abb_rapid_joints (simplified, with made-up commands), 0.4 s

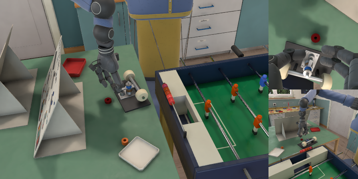R joints 111 38 -118 102 -72 12 -66, 787 -245 835, 1 0 -100, -79 -61 -1, 34, tips 0 -29 159, 15 28 160, -15 28 161. Torso joints 562. Base. Camera 1699 -81 1576, -77 -6 -64, -2 100 -6
MoveAbsJ [110.6,38.3,-117.9,101.5,-71.9,11.9,-66.3], v10, fine, tool0;
g_MoveTo 33.9;
Set_thumb [0.0,-28.8,158.9];
Set_index [15.2,27.5,160.5];
Set_middle [-15.2,27.6,160.6];
Set_torso [562.4];
Set_base [0.0,0.0,0.0];

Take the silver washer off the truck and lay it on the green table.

MoveAbsJ [114.7,34.5,-118.4,106.6,-70.7,14.7,-53.8], v200, fine, tool0;
g_MoveTo 33.3;
Set_thumb [0.0,-28.7,158.9];
Set_index [15.2,27.7,160.4];
Set_middle [-15.2,27.5,160.7];
Set_base [0.2,0.2,0.0];
